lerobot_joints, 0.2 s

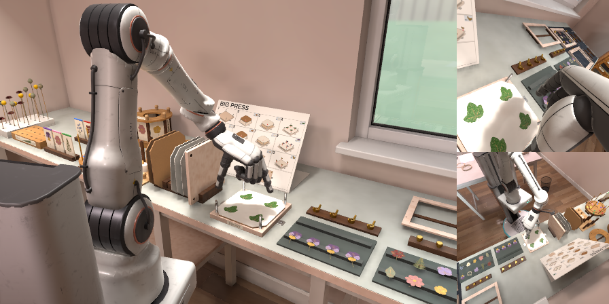R joints 3 6 123 -64 66 93, 508 -151 122, -1 0 -100, 7 -100 0, 98, tips 23 -14 176, 21 148 176, 9 62 105, -14 57 93, -30 55 84. Torso joints 477. Base. Camera -460 -382 664, 88 25 -39, 27 -96 -2
{"j1.pos": 2.8, "j2.pos": 6.5, "j3.pos": 123.0, "j4.pos": -63.9, "j5.pos": 65.8, "j6.pos": 93.2, "grip.pos": 72, "thumb_x.pos": 22.5, "thumb_y.pos": -14.3, "thumb_z.pos": 175.6, "index_x.pos": 21.1, "index_y.pos": 148.4, "index_z.pos": 176.2, "middle_x.pos": 8.9, "middle_y.pos": 61.6, "middle_z.pos": 105.4, "ring_x.pos": -14.2, "ring_y.pos": 56.7, "ring_z.pos": 93.5, "little_x.pos": -30.2, "little_y.pos": 55.3, "little_z.pos": 84.4, "t1.pos": 477.4, "forward.pos": 0.0, "left.pos": 0.0, "turn_left.pos": 0.0}

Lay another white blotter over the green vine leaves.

{"j1.pos": 2.9, "j2.pos": 6.7, "j3.pos": 122.1, "j4.pos": -63.7, "j5.pos": 66.8, "j6.pos": 92.8, "grip.pos": 72, "thumb_x.pos": 21.6, "thumb_y.pos": -11.7, "thumb_z.pos": 175.6, "index_x.pos": 21.2, "index_y.pos": 147.0, "index_z.pos": 176.7, "middle_x.pos": 8.9, "middle_y.pos": 61.6, "middle_z.pos": 105.5, "ring_x.pos": -14.3, "ring_y.pos": 56.7, "ring_z.pos": 93.5, "little_x.pos": -29.8, "little_y.pos": 55.8, "little_z.pos": 83.9, "t1.pos": 477.4, "forward.pos": 0.0, "left.pos": 0.0, "turn_left.pos": 0.0}
